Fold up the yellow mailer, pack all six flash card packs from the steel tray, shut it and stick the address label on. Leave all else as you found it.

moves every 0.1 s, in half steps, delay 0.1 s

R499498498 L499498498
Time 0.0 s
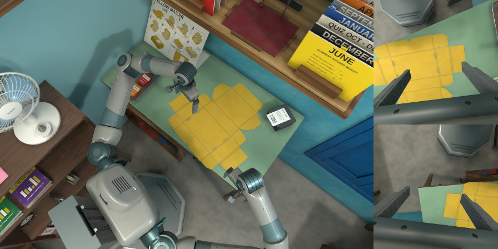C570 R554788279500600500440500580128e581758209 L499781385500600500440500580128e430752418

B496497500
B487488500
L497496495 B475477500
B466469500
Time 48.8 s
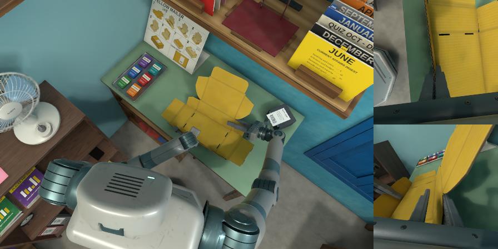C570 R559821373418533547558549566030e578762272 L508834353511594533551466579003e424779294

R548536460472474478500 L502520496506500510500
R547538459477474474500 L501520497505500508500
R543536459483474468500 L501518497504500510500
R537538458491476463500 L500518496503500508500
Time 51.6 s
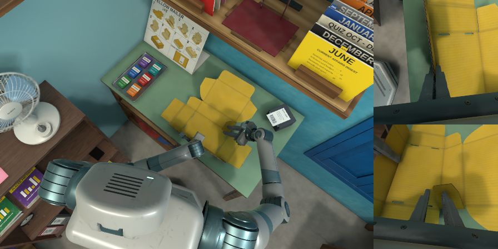C570 R556829362448577538560501580030e586762255 L509841353500590543555465576003e430778293

R536470407502498499500
R497466398511498491500
R463462389519498486500
R444460384524500482500
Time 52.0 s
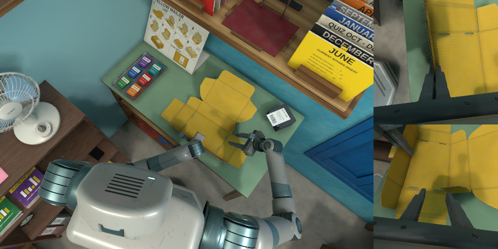C570 R562825347449577539559498580051e594759240 L509841353499591542555465576003e430779293

R431460383529500482500
R426472386527500483500
R425492389520500487500
R435524408514498491500e466494401
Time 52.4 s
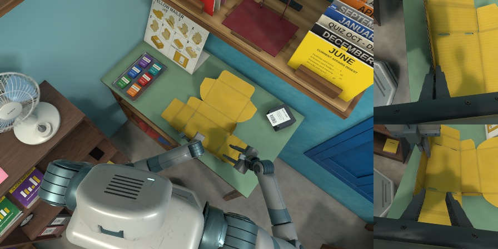C570 R552820329458576550559481579051e593757215 L509841353500590543555465576003e430779293

R459560443e469504446
R488580484503500501479e481512493
R516578518498500504500
R536554541492500505500
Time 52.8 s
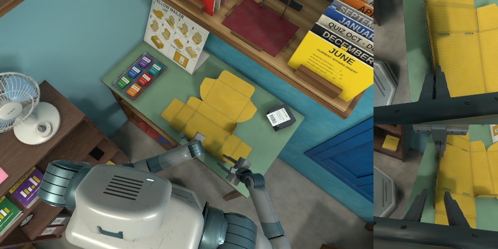C570 R546828321459574553558477578030e588757204 L509841353500590543555464576003e430778293

R544520559486500509500
R536496572481500512500
R518482581478500514500
R494480584476500515500
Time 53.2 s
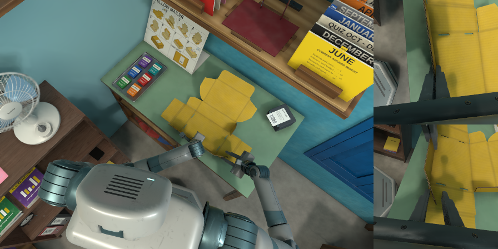C570 R552833330455576547559485580030e591759215 L509841353499590543555465576003e430779293

R466484581481500514500
R441492568484500512500
R422500552
R413506531
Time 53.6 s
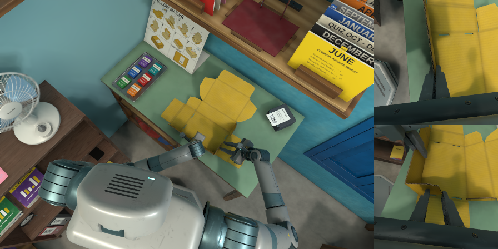C570 R548831342449576539559499580030e590762231 L509841353499590543554465576003e430779293

R412512510
R425512497
R451510493
R473504495
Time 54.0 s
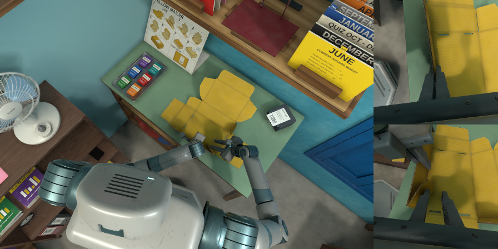C570 R535833344448576538559500581029e583766236 L509841353499590543554464576003e430779293

hold
hold
hold
R529492501
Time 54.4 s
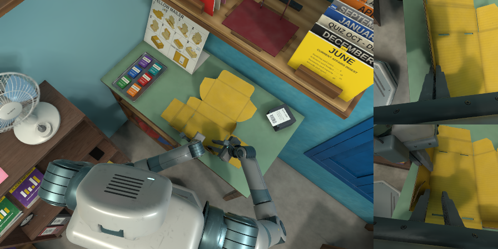C570 R533833344448576538559500580029e582767236 L509841353499590543554464576003e430779293

R561486499
R588482490
R593484475502500496500
R584492454506500494500
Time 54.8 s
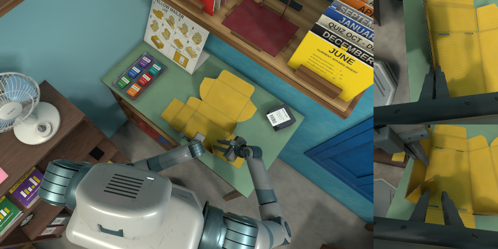C570 R542831343448576538559500580030e585765235 L509841353499590543555464576003e430779293

R573496440509500492470e544462435
R548500441509496480500
R522502448509490469500
R501502460508486457500
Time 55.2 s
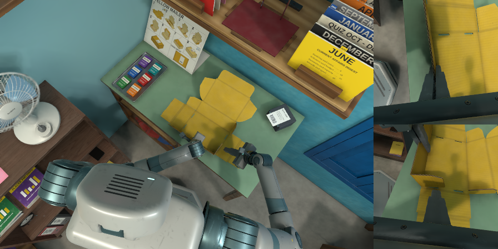C570 R553831335453578541558493581000e592759226 L509841353499590543555464576003e430778293

R491502463508484452500
R489500464507486451500
R490498466507486451500
R490498466507486451500
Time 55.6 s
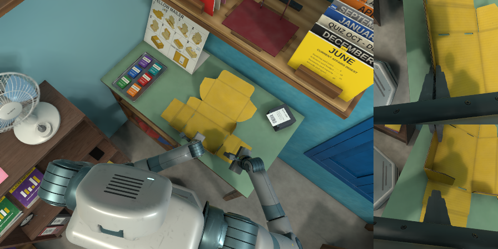C570 R552832329470586541548476585000e592759221 L509841353499590543555464576003e430778293

R490496469507486451500
R490496469507486451500
R491496470509486450500
R490498473507484448500
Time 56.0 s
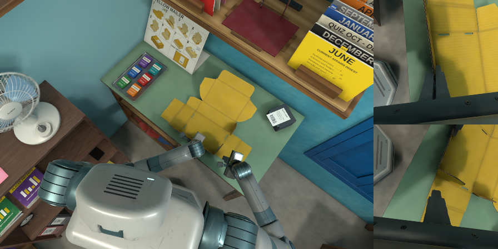C570 R551832324491590542532463587000e587761217 L509841353499590543555464576003e430778293

R490502476507484448500e457526487
R491506482506486449500e455526493
R490510488507486451500
R490512492507486451500
